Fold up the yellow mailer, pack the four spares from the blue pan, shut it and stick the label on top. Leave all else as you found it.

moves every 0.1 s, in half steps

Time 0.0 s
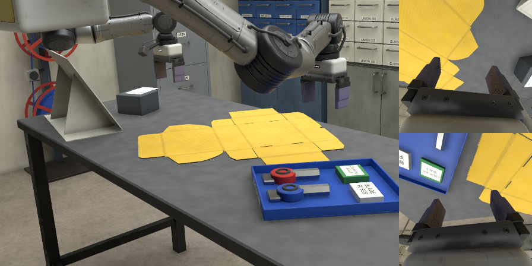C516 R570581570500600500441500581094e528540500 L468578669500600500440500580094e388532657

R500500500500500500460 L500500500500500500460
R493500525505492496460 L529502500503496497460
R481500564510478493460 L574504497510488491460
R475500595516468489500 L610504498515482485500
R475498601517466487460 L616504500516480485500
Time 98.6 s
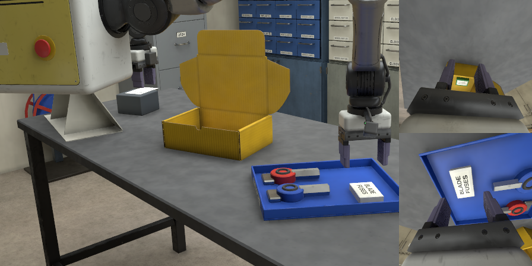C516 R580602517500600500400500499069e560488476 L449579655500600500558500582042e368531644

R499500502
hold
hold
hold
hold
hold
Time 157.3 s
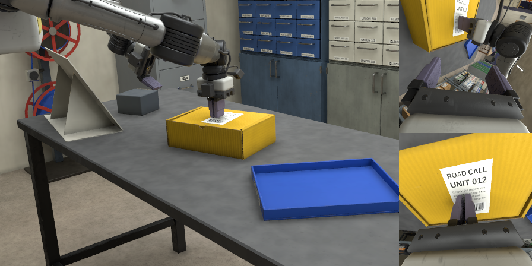C516 R504598623502600502581500441009e484533545 L467567635569553450543415469093e408504725

R477500465500500500540e509496460
R476504467500500500532
R486514479
R494524493
R498518501
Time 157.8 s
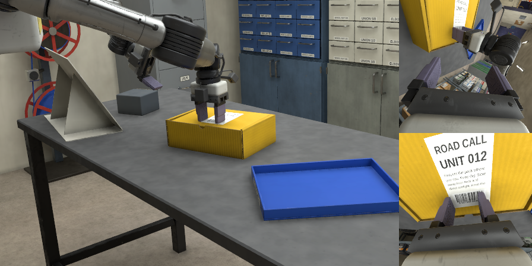C516 R500601617502600502581500441050e485534538 L467567635569553450543415469093e408504725

hold
R501508502500500500460
R501508502500500500460
R501508502500500500460
hold
R498508501500500500460
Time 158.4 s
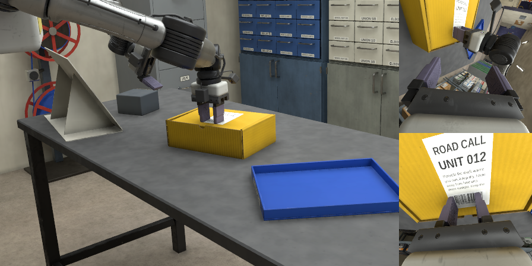C516 R500601617502600502581500441032e485534538 L467567635569553450543415469093e408504725

R498508501500500500468
hold
hold
hold
hold
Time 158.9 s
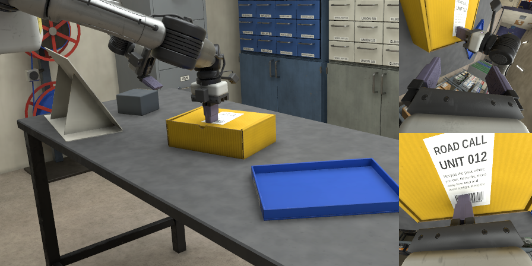C516 R500601617502600502581500441000e485534538 L467567635569553450543415469093e408504725

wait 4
L498500499
hold
hold
hold
R499478496500500500540
R504446491500500500540
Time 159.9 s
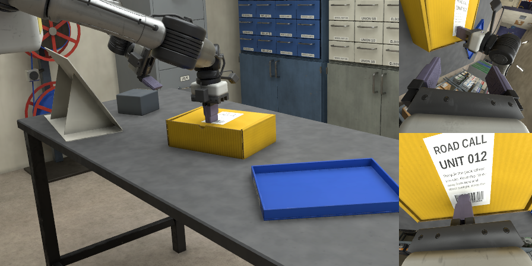C516 R500600617502600502581500441000e485534538 L467567635569553450543415469093e408504725

R521422477500500500540
R535418463500500500540
R544418452500500500540
R547418445500500500540
R549418440498500501540
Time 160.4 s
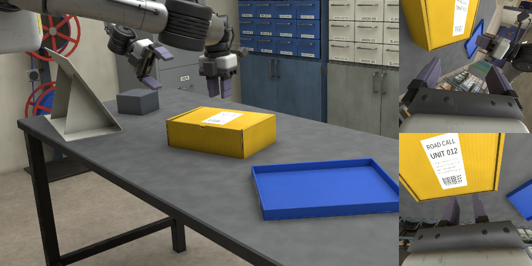C516 R508579607502600502581500441034e490523527 L467567635569553450543415469093e408504725

R547424445499500502540
R529452465501500502540
R511482487500500500540
R498500501500500500533
hold
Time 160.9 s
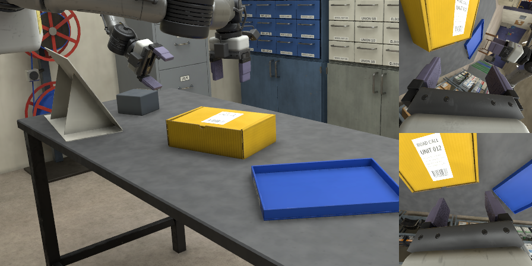C516 R515568599501600502581500441079e491517520 L467567635569553450543415469093e408504725

hold
hold
R500502500
hold
hold
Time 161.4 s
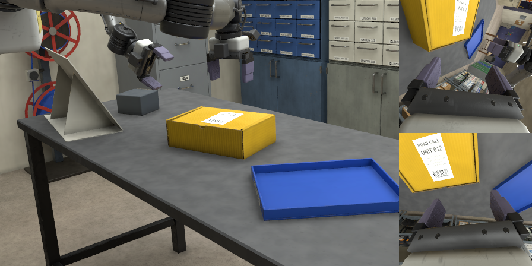C516 R515568600501600502581500441094e491517520 L467567635569553450543415469093e408504725

hold
hold
hold
hold
hold
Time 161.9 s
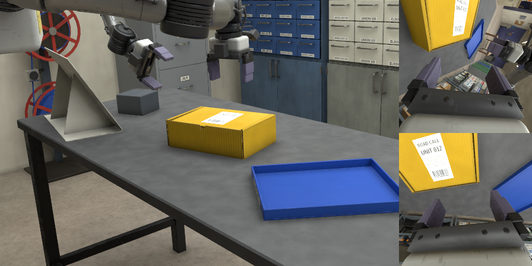C516 R515568600501600502581500441094e491517520 L467567635569553450543415469093e408504725

done
